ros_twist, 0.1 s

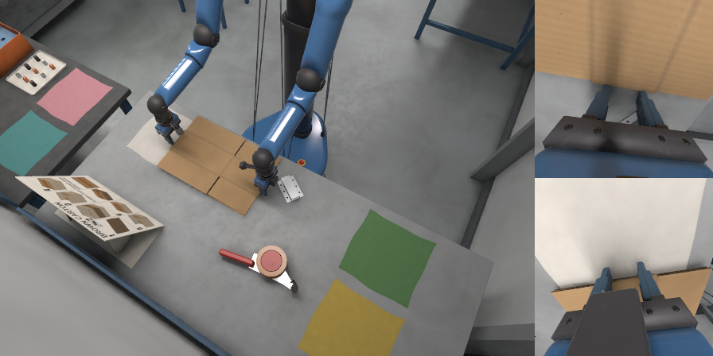R 529 -258 23, 0 -1 -100, -100 -2 0, 47. L 521 209 13, 0 2 -100, -100 -2 0, 46. Base. Camera 950 548 1239, -34 -27 -90, -53 85 -5

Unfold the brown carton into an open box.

right_twist: {linear: {x: -0.001, y: 0.004, z: 0.030}, angular: {x: 0.00, y: 0.00, z: 0.00}}
right_gripper: {position: 0.047}
left_twist: {linear: {x: 0.000, y: 0.000, z: 0.000}, angular: {x: 0.00, y: 0.00, z: 0.00}}
left_gripper: {position: 0.046}
cmd_vel: {linear: {x: 0.000, y: 0.000}, angular: {z: 0.00}}
